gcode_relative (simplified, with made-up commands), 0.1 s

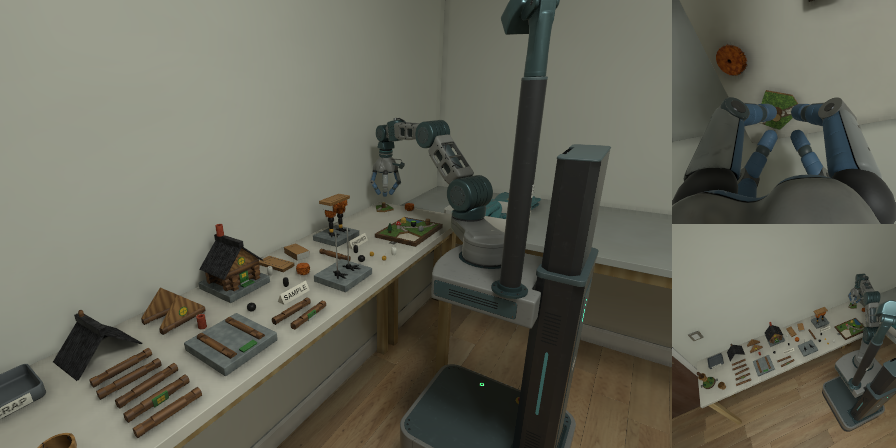R 624 -316 96, 4 -2 -100, 84 53 2, 35, tips 0 -27 158, 27 0 158, 0 27 158, -27 0 157. Base. Camera -292 1153 562, 60 -73 -34, -78 -62 -4

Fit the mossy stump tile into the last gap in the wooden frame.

G91 G1 X4.7 Y-5.5 Z-4.1 A0.4 B0.6 C-0.1 S34.4
